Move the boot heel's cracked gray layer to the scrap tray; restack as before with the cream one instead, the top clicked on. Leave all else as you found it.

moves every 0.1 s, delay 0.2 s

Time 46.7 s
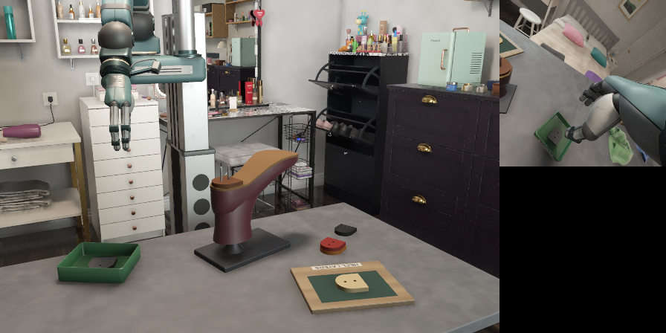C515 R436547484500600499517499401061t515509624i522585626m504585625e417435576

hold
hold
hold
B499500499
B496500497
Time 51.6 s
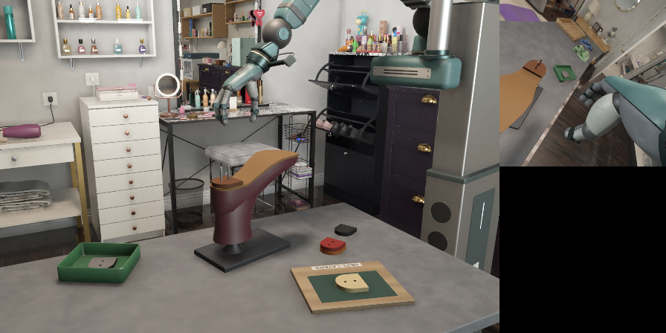C515 R495546534499600499408499460061t515509624i522585626m504585625e579434575

B465501476
B470500480
B474500483
R500500499 B478500485
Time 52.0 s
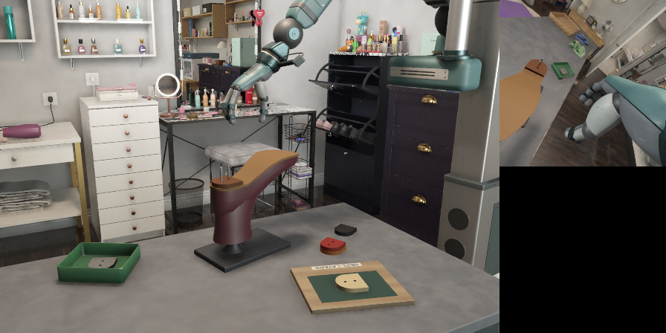C515 R499546533499600500406499466061t515509624i522585626m504585625e586434568

B482500487
B487500491
B492500493
hold
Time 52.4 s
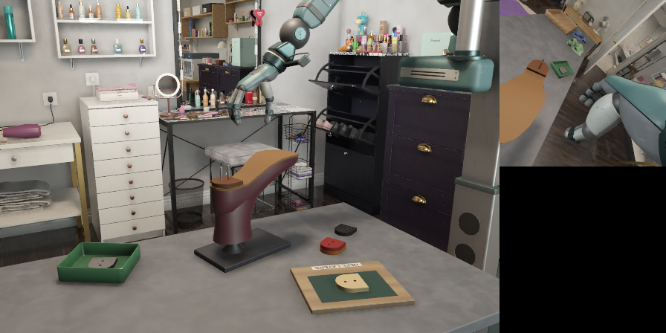C515 R502546532499600500405499470061t515509624i522585626m504585625e590434564

B496500497
B489500496
B479500495
B469500496
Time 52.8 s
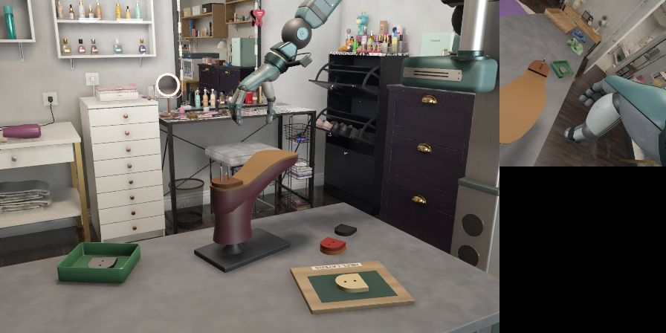C515 R502547532499600499404499471061t515509624i522585626m504585625e591434562

B461500497
B453500495
B446500493
B440500491
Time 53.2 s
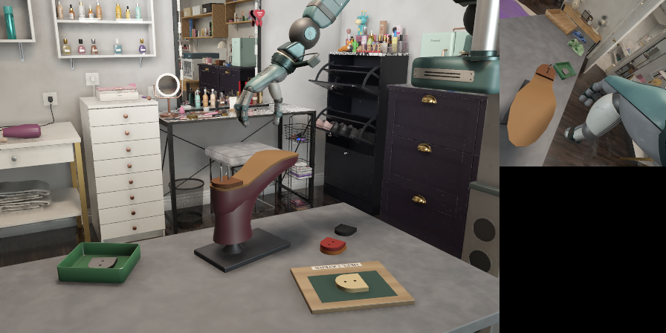C515 R508546523499600499404499472061t515509624i522585626m504585625e599434550

B435500490
B431500489
B428500488
B426501487
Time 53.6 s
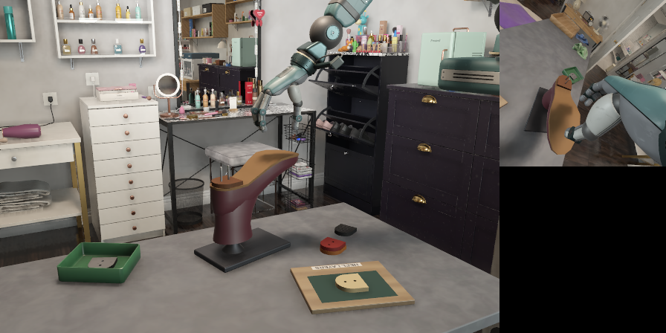C515 R521546502499600500403499475061t515509624i522585626m504585625e611434529

B426501487
B428501489
B430500490
B432500490
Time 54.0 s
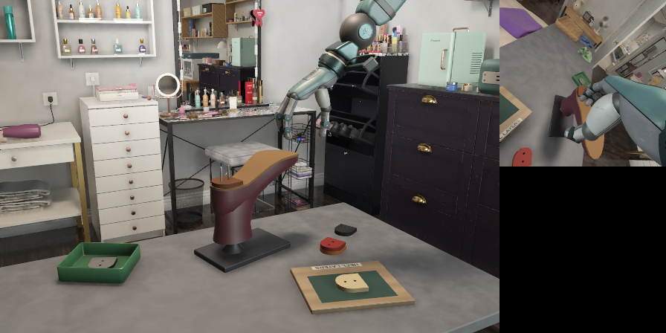C515 R534546480499600500402499478061t515509624i522585626m504585625e625434505

B437500490
B443501490
B450500491
B457500493
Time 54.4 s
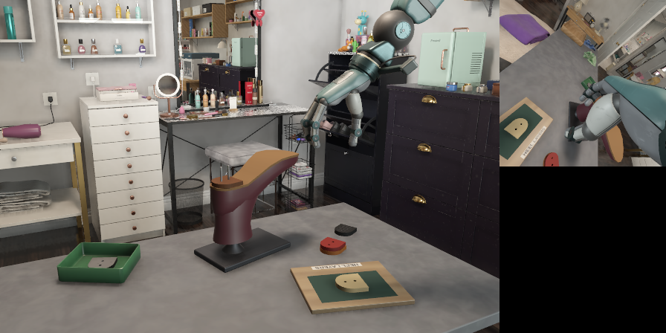C515 R545546461499600500402499481061t515509624i522585626m504585625e636434483

B465500495
B474500495
B483500497
hold
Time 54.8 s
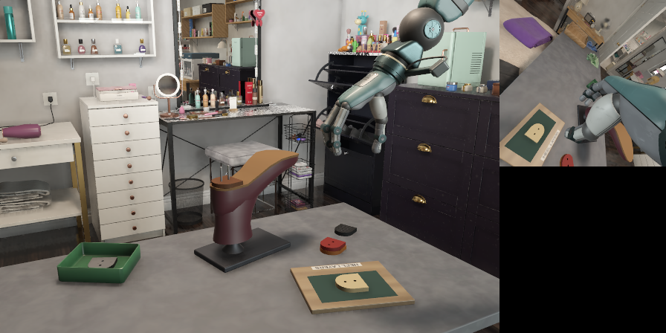C515 R550546450499600500402499482061t515509624i522585626m504585625e642434470

hold
hold
R500507501t500496500i500504500m500505500 B499500500
R500515500
